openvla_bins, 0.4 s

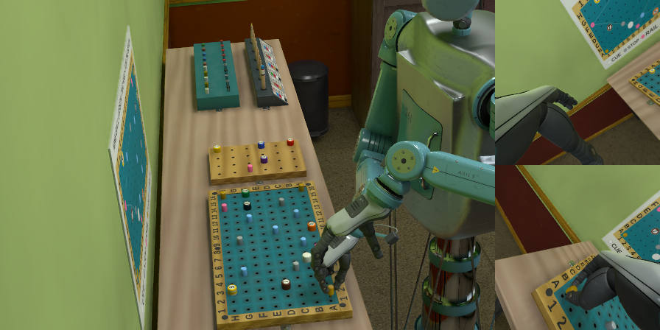R 188 275 1727, 1 87 49, -91 21 -36, 4, tips 15 33 124, 16 58 125, 7 45 64. L 182 172 1384, 7 86 51, 97 -18 18, 96, tips 15 12 123, 21 -106 124, 4 -106 125. Base. Camera 1189, -6 -86 -51

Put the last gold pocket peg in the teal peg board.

128 131 129 128 128 128 0 128 128 128 128 128 128 128 128 128 128 128 128 128 128 128 255 128 128 128 128 128 128 128 128 128 128 128 128
